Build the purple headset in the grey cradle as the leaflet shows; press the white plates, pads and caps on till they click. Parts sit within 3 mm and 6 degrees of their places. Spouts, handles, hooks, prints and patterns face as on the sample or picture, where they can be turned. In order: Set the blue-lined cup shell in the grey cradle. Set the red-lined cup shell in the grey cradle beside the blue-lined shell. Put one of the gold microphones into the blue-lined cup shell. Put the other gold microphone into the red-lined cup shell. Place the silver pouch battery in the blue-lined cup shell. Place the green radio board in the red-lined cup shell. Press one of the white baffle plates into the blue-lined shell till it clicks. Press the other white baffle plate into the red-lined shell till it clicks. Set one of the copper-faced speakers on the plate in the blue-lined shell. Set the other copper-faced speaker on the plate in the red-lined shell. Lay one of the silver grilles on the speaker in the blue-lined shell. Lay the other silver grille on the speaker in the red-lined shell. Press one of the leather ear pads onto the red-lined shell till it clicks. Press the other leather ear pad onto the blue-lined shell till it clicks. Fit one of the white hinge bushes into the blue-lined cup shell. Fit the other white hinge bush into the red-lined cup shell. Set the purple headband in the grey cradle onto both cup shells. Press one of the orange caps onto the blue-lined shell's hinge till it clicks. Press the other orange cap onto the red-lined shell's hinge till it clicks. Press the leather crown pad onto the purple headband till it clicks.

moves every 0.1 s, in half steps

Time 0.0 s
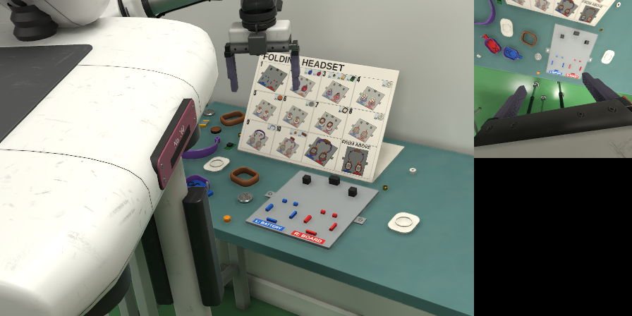C530 R499639550500600500598500481110e411601539

hold
B502502499
B509508496
B518517493
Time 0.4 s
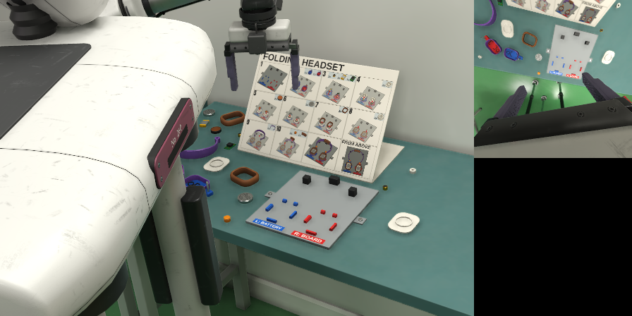C530 R499639551500600501598500480110e411601540

B528525490
B535532487
B539536485
B542538484
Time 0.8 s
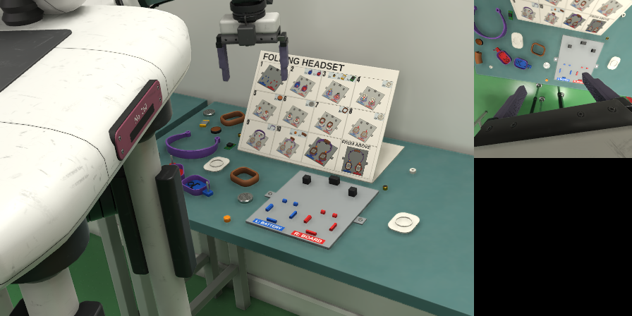C530 R494639565500600500597500477110e407601556

B542538484
B541537484
B536533486
B530527488
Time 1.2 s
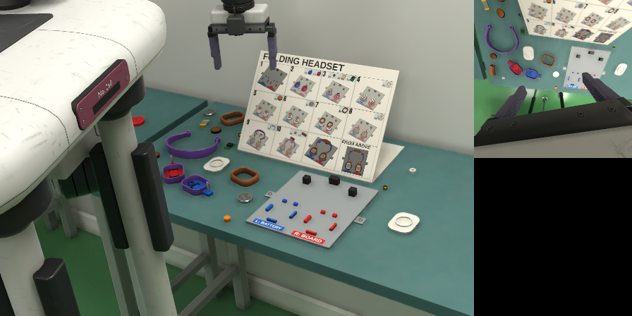C530 R490639580500600500596500473110e402601576

B522520491
B513512495
hold
hold
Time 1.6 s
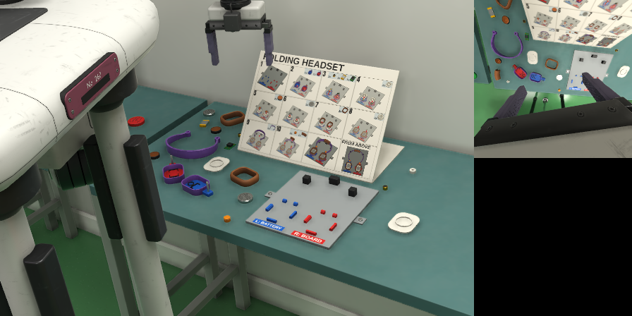C530 R488639586500600500596500471110e400601584

hold
hold
hold
hold
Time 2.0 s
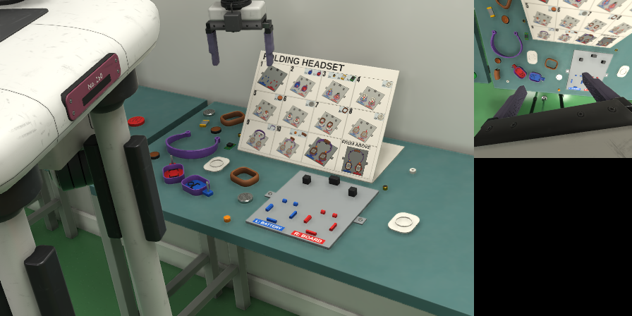C530 R489639585500600500596500471110e400601583

R484500493500492500460
R467502487500482500460
R443508480500470500460
R427518473500460500500
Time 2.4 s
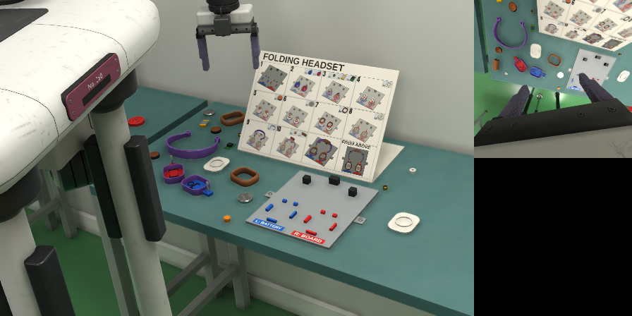C530 R480640582500600501599500487091e394600581

R417534468500452500464e414516478
R416550466498448501500e414536482
R424570470498444501500e419538480
R434582474498444501500e427526473
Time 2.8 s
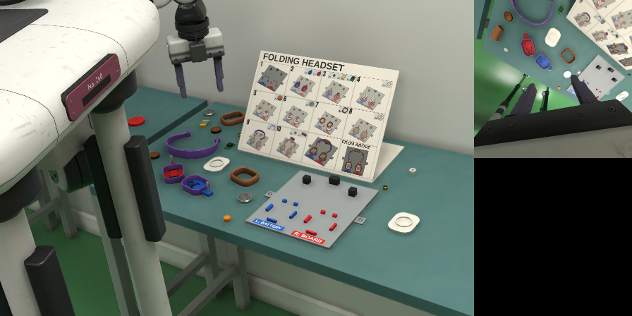C530 R464652576500600501597500525062e376605577

R447592480498444501500
R459600484500444500500
R471606488500448500500
R479606491500454500500
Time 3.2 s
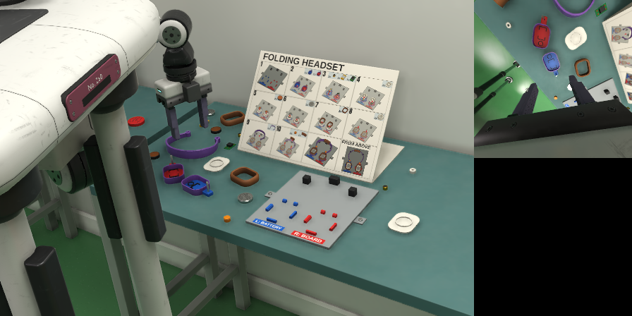C530 R456673573500600500581500559062e366609572

R485600495500470500500
R490592497
R497572497
R499550498
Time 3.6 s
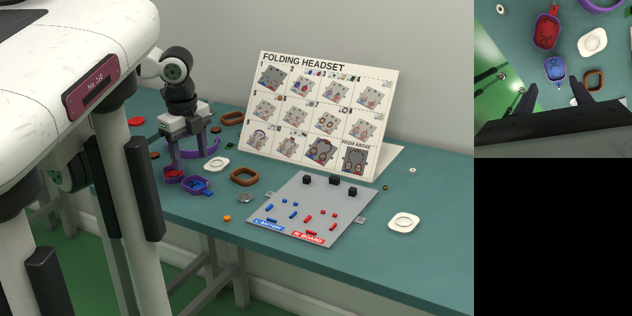C530 R454690572500600500575500566062e365616574

R500528500
R498514501
hold
hold
R500500500
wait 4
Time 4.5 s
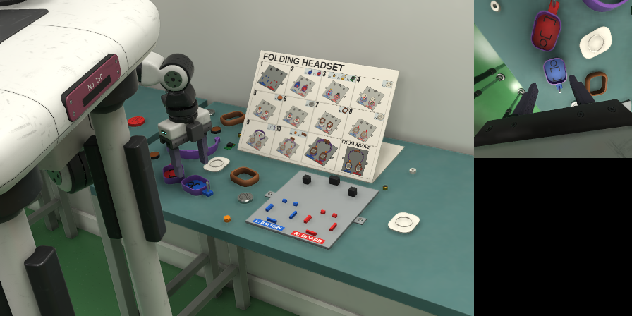C530 R454693572500600500575500566062e365617575

R503514507
R506530515
R505546513498498501500
R502550506498498501495
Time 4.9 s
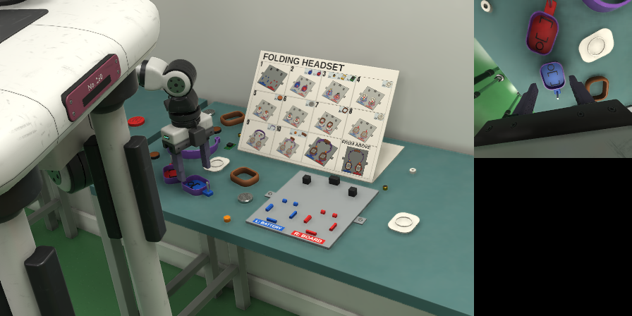C530 R455697574500600500575500566062e366620577

R500542500
R500528500
R500514500
hold
